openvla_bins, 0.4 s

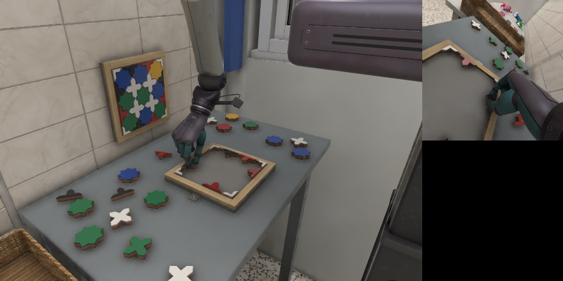R -49 61 784, 1 89 46, -58 38 -72, 3, tips 15 36 124, 15 62 125, 7 45 63, -10 43 56, -22 42 51. Base. Camera 449, -1 -89 -47

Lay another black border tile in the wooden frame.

128 128 128 128 128 128 23 127 113 132 126 142 131 128 128 128 128 128 128 128 128 128 128 128 128
